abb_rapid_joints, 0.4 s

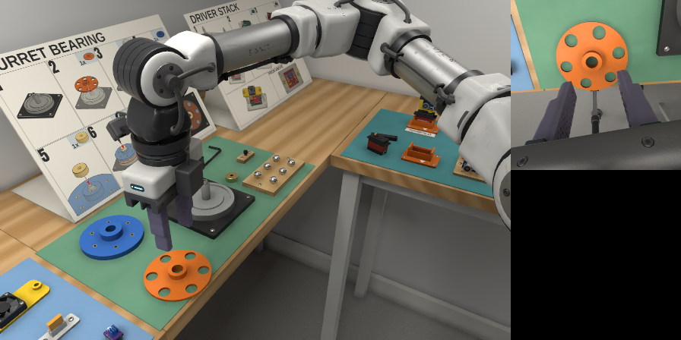R joints 39 103 -85 116 -77 89 -115, 647 148 86, 0 0 -100, 20 -98 0, 44. Torso joints 601. Base. Camera 311 434 453, 48 -69 -53, -82 -57 0
MoveAbsJ [39.4,102.7,-85.4,116.3,-76.7,88.5,-114.5], vmax, fine, tool0;
g_MoveTo 43.6;
Set_torso [601.2];
Set_base [0.0,0.0,0.0];

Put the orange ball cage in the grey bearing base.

MoveAbsJ [38.9,100.5,-88.6,116.6,-80.2,86.5,-116.4], vmax, fine, tool0;
Set_base [0.0,0.1,0.0];
